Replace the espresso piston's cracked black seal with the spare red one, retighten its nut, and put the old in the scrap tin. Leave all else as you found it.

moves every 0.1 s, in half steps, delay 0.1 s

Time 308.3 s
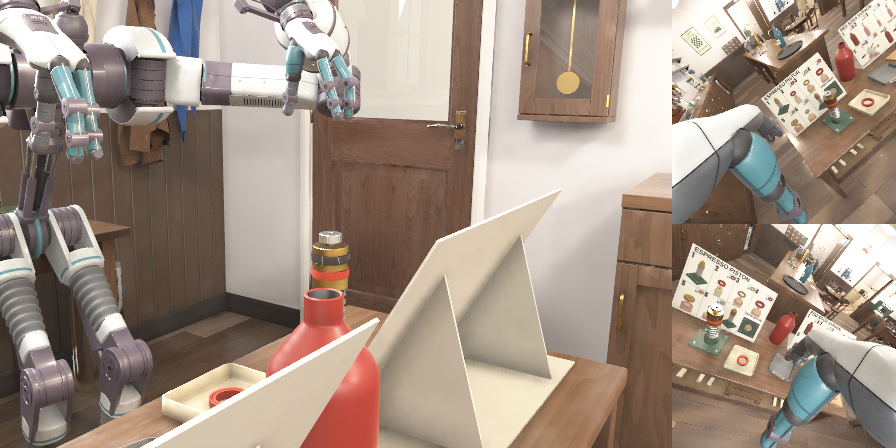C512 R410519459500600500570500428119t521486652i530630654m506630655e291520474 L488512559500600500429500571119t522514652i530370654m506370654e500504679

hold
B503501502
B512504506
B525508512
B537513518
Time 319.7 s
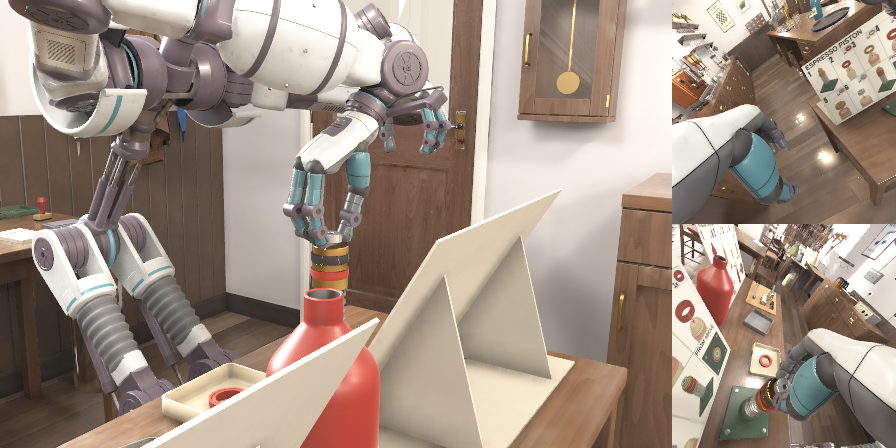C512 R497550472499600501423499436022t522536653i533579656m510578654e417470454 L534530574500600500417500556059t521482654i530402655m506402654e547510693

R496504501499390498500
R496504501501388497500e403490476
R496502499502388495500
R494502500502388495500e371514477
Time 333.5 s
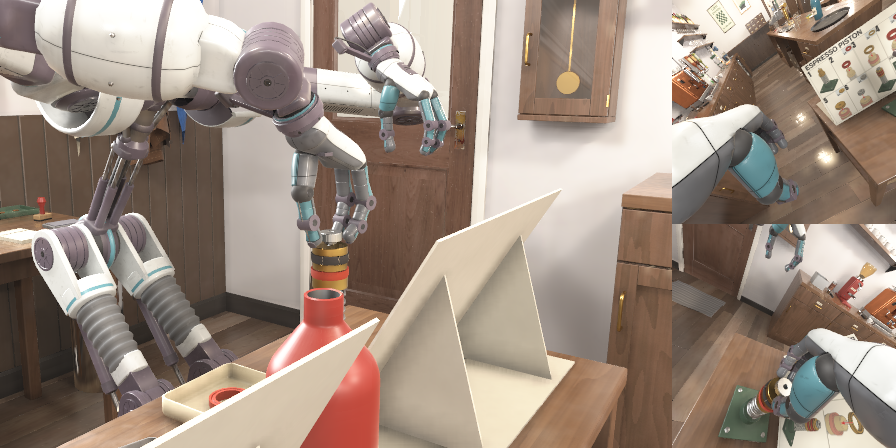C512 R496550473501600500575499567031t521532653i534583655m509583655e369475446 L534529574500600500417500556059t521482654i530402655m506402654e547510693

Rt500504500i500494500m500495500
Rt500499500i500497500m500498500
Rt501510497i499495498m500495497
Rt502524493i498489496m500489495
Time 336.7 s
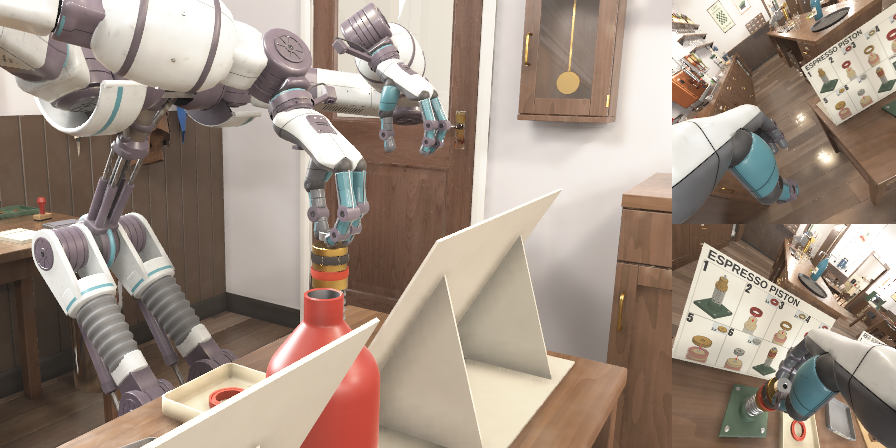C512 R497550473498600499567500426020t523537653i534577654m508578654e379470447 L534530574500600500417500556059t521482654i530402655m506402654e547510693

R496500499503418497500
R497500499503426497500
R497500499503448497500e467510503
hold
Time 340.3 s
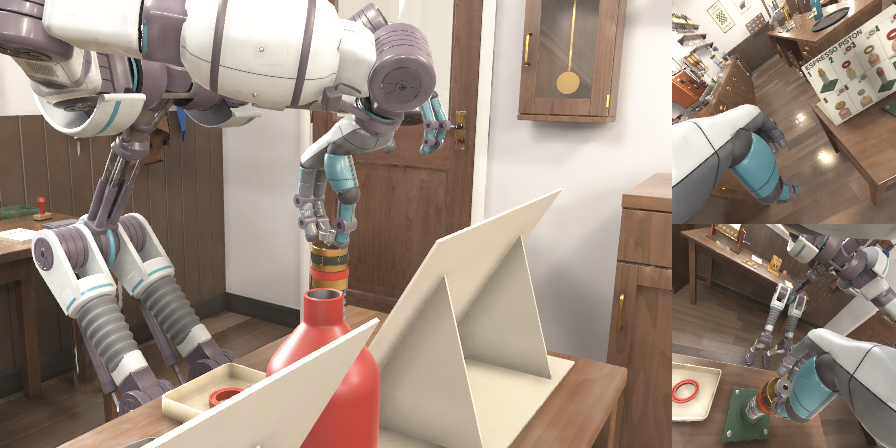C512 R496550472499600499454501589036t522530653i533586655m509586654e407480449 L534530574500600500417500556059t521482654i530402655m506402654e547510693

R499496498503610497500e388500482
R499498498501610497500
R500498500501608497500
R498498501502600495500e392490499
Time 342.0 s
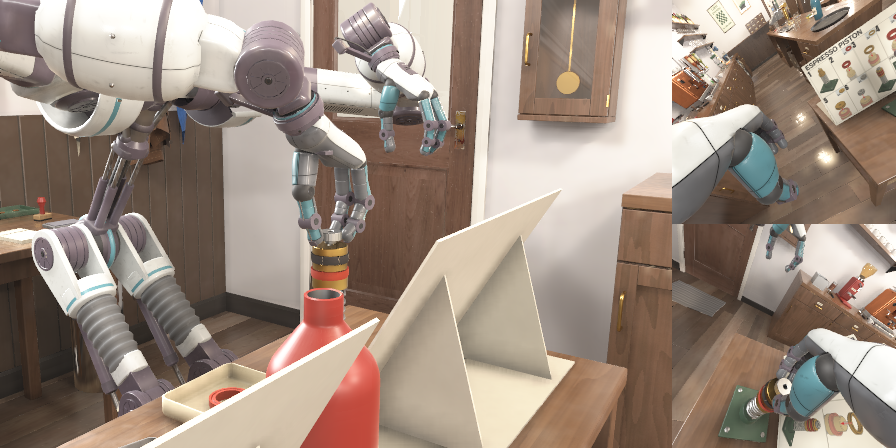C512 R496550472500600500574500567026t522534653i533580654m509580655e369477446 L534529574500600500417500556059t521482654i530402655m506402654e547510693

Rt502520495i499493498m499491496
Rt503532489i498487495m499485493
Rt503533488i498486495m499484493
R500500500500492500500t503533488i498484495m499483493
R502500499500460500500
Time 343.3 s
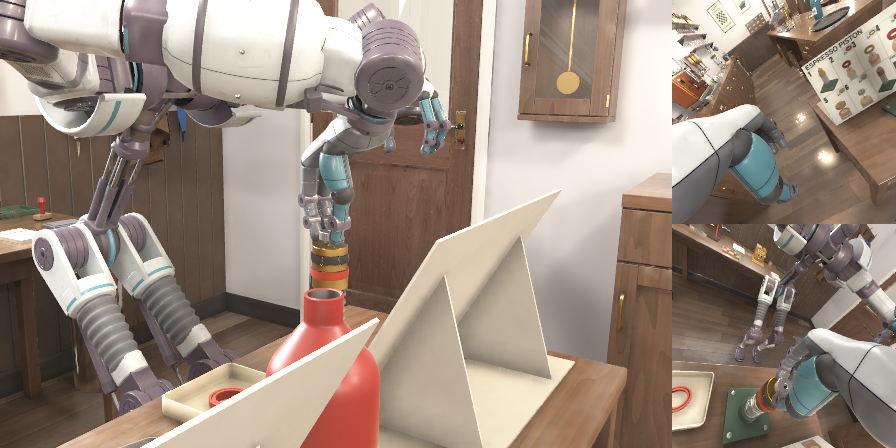C512 R496550472502600501447500585020t523537653i534578654m508578654e403480448 L535530573500600500417500556059t521482654i530402655m506402654e547510693

R499502503496390501500e569468527
R497502503497388503500
R497502503497388503500t500533488e536478517
R496504501498390501500
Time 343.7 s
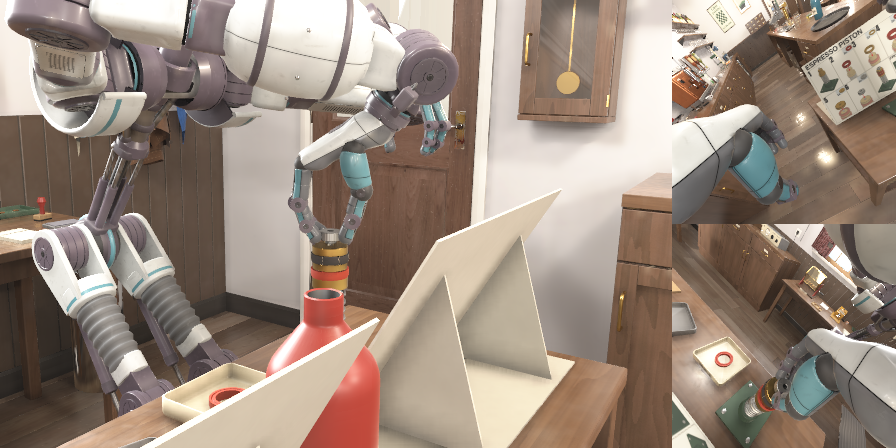C512 R497550472501600501402500519020t525536653i534578654m508577654e417476453 L535530574500600500417500556059t521482654i530402655m506402654e547510693

R496504501497390499500e497480503
R496502501497390499500t499533487m500486494
R496502501498390501500e466478493
R496504499498390501500
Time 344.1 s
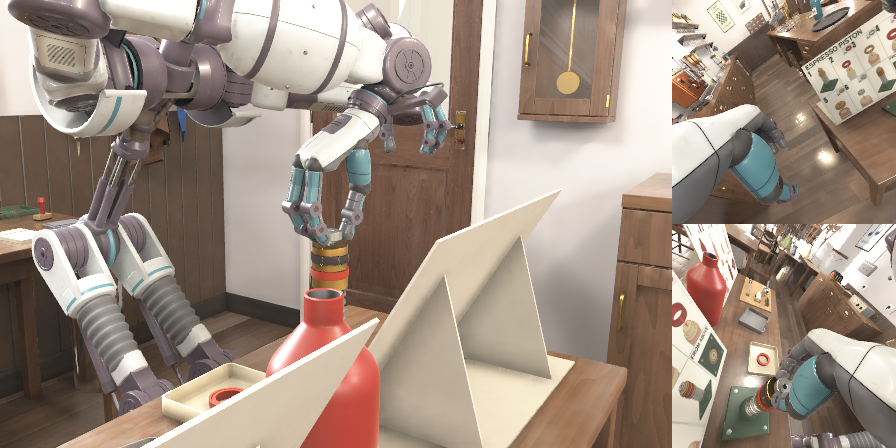C512 R497550472500600501419501441020t524537653i534578654m508577654e417472454 L535530574500600500417500556059t521482654i530402655m506402654e547510693

R496504499499390498500e428480482
R496502499499390498500t498533487
R496502499499388498500
R496502499501388496500e380508478
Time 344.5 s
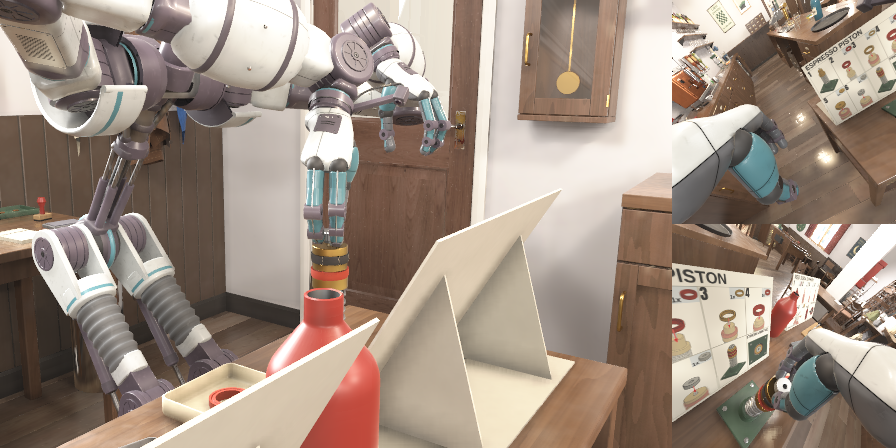C512 R497550473498600500488500401020t524537653i534578654m508578654e404468451 L534529574500600500417500556059t521482654i530402655m506402654e547510693

R495502498501390496500
R495502498501394497500
R495502498503400497500e380538491
R497502497503408497500
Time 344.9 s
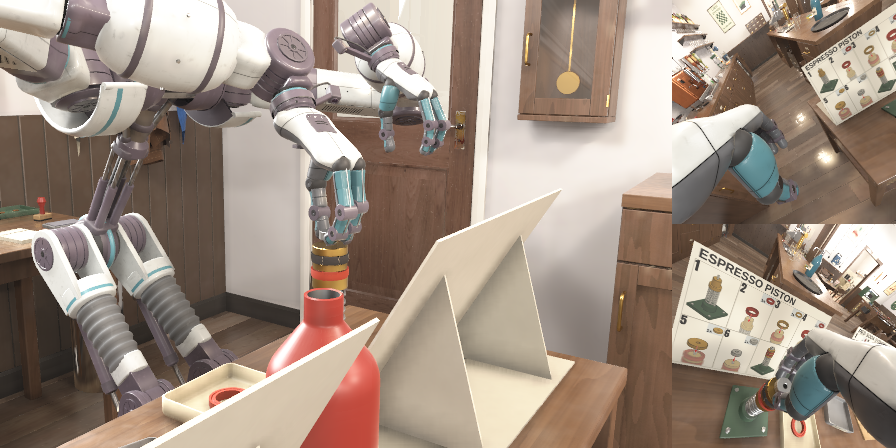C512 R497550473498600499563500423020t523537653i534578654m508578654e380471447 L534529574500600500417500556059t521482654i530402655m506402654e547510693

R497500497502418495500e418526501
R497500497503426497500t498532488
R497500499503440497500
R499500498503468497500
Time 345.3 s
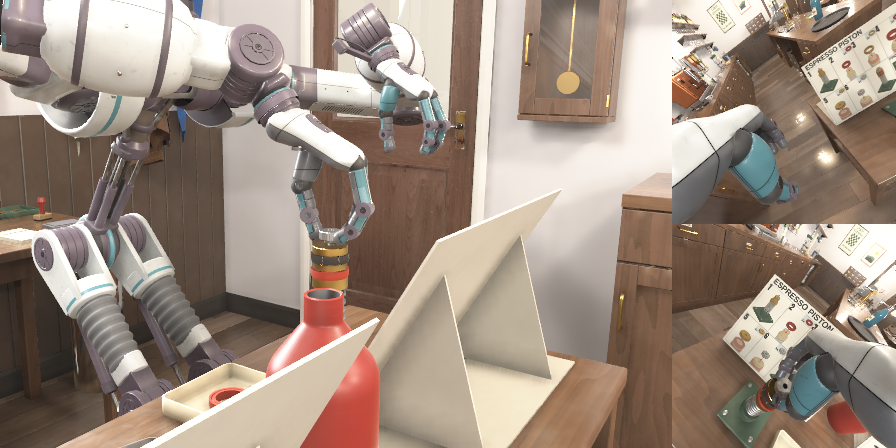C512 R496550473499600498596501471020t523537653i534578654m508578654e364476446 L534529574500600500417500556059t521482654i530402655m506402654e547510693

hold
R499500498502498499500
hold
hold
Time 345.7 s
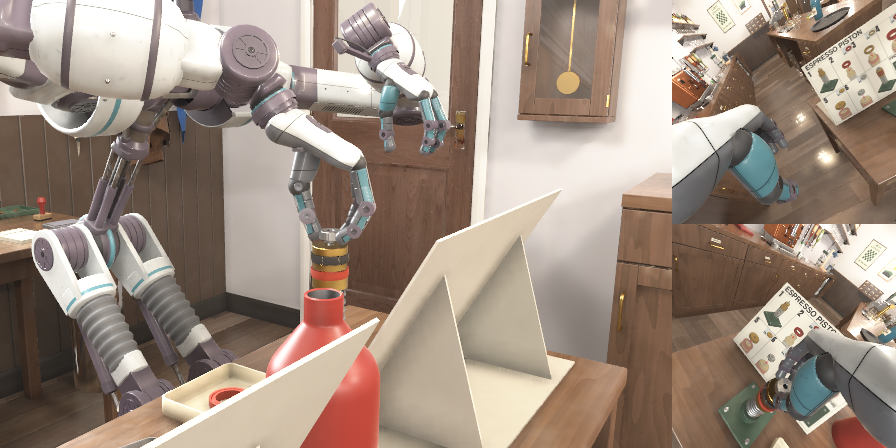C512 R496550473500600499598500480020t522537653i534578654m508579654e361478446 L534529574500600500417500556059t521482654i530402655m506402654e547510693

Rt499520494i498491497m500491497
Rt500503499i500498499m500498499
Rt500499500i500501500m500501500
hold
Rt499500500i500501500m500501500
R500502500500504500500t499500500
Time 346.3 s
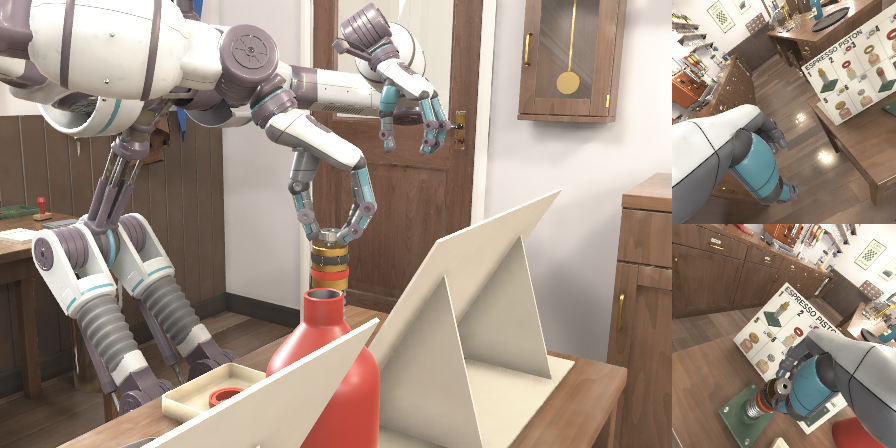C512 R496550472500600500598500480025t523535653i534580654m508580654e361478446 L534529574500600500417500556059t521482654i530402655m506402654e547510693

R500502500501532502500t499497500i500504500m500504500e509514495
R498502501501562502500t499494500i499507500m500507500
R500502500498578501500t500495500i499507500m501506500
R503500501498586501500t500498500m501502500
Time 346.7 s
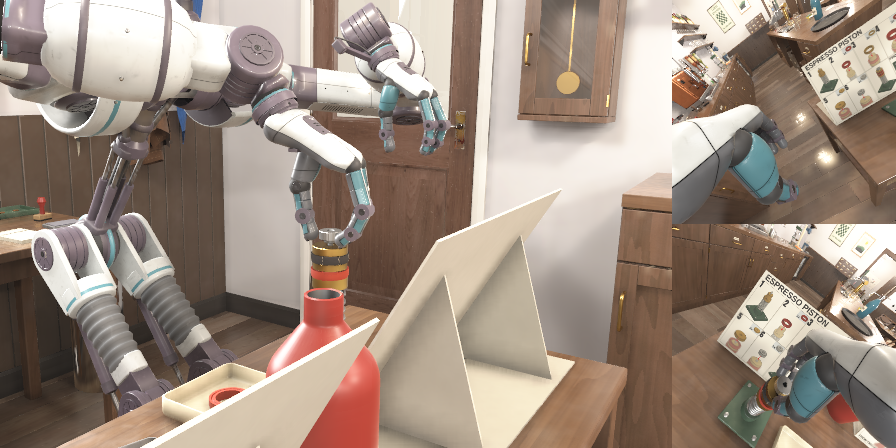C512 R496550472500600501587501451035t521530653i534585654m508586654e363480446 L534529573500600500417500556059t521482654i530402655m506402654e547510693

R503500501498594501500i500500501
R503500501497600503500i500498500
R503500501498606505500e631476512
R503500501498608505500
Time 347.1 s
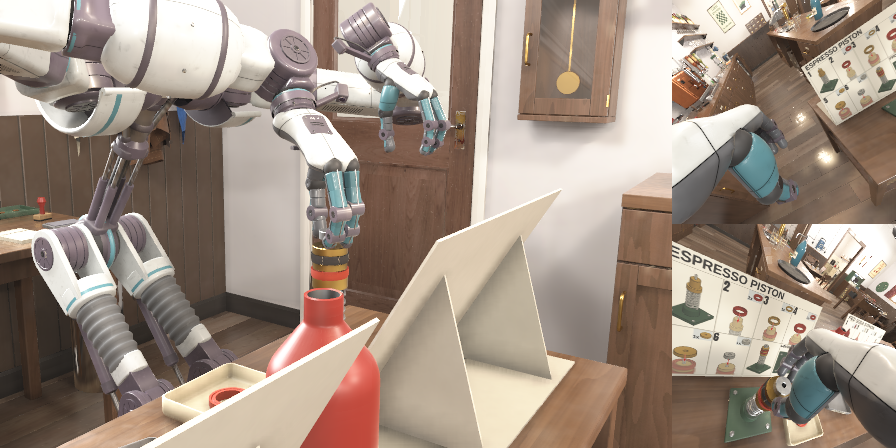C512 R496550472501600501534501406036t522529653i533587655m509586654e381477446 L534529574500600500417500556059t521482654i530402655m506402654e547510693

R503500501498608505500e622458528
R501504502498610505500e617436540
R500498500498610505500e600454538
R500496500498610505500
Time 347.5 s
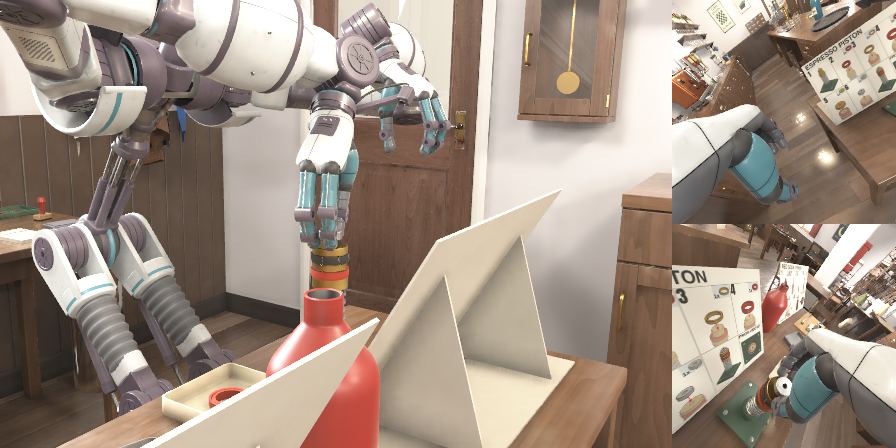C512 R496550472501600501455501411036t522530653i533586654m509586654e406469451 L534529574500600500417500556059t521482654i530402655m506402654e547510693

R502498499499610504500e561514517
R502500499501608504500
R499500498501608504500e527520505
R500500500501610504500
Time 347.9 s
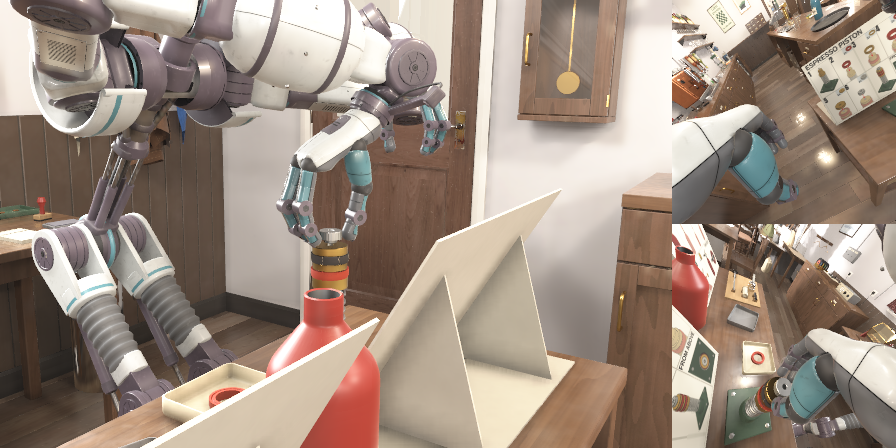C512 R496550472501600500404501471036t522530653i533586654m509586654e418470454 L534530573500600500417500556059t521482654i530402655m506402654e547510693

R500500500501610502500
R499500498503610501500e476516487
R499500498503610501500
R499498498502610499500
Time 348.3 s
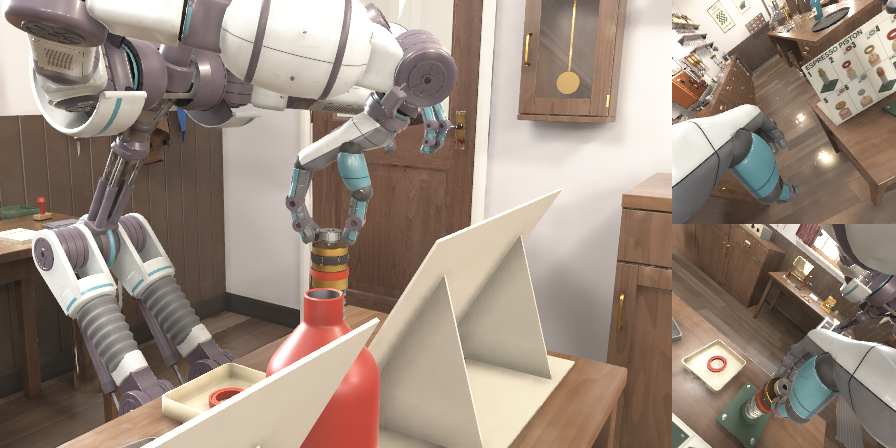C512 R496550472500600499414500550036t522530653i533586654m509586654e417474453 L535529574500600500417500556059t521482654i530402655m506402654e547510693

R499500498502610499500e424510476
R499498498504610499500
R500496500504610499500e395500479
R497498499501610497500
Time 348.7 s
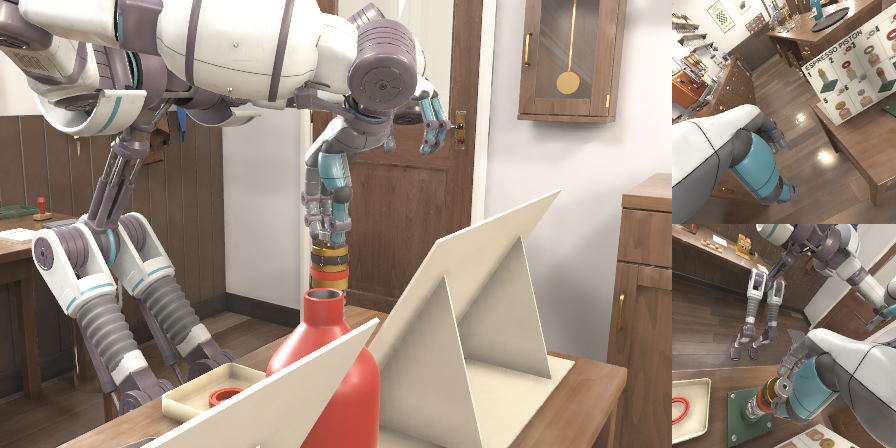C512 R496550472499600499477501597036t522530653i533586654m509586654e402476448 L534530574500600500417500556059t521482654i530402655m506402654e547510693

R499496498501608497500
R498498501503604497500
R498498501502598495500e396490500
R500498500502572495500
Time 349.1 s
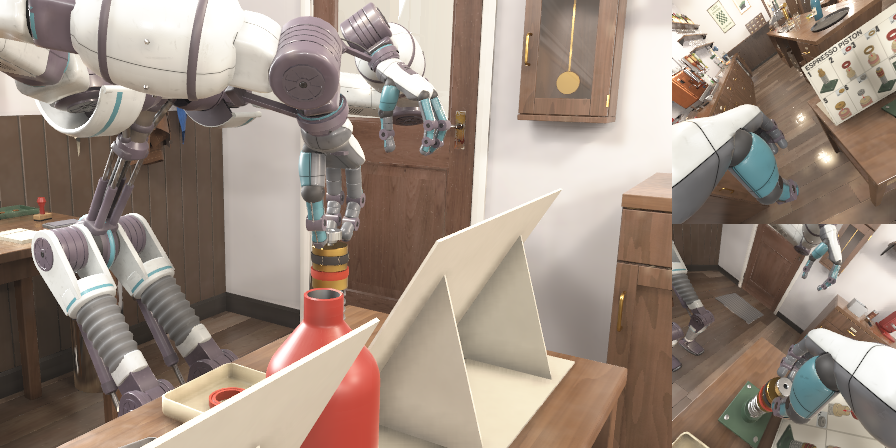C512 R496550472498600499553502585036t522530653i533586654m509586654e380475446 L534529574500600500417500556059t521482654i530402655m506402654e547510693

R501496502501532496500
R500500500501508497500
R502500499
hold
